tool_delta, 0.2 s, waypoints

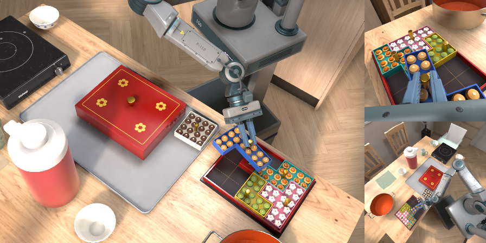R 285 1039 662, 30 58 -75, -93 1 -36, 15. Camera 1153, 6 82 57, 100 -7 0

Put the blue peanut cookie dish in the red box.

R498467502515500489485
